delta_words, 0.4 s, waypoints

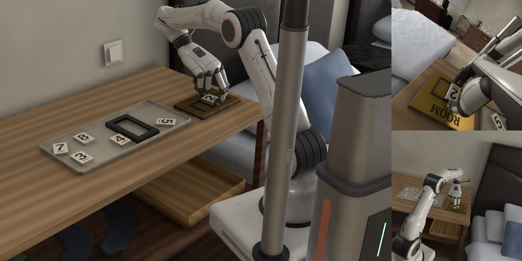R 58 747 1595, 11 99 3, 74 -6 -67, 55, tips 22 28 177, 33 105 178, 9 105 177, -14 61 80, -31 59 72. Base. Camera 785, 0 48 87, 100 -1 0

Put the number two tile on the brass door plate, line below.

R right 1 down 1 near 2 tipaway 2 tipleft 2 close 15t501510498i500496500m500495499r500500500l501500500 B500500500
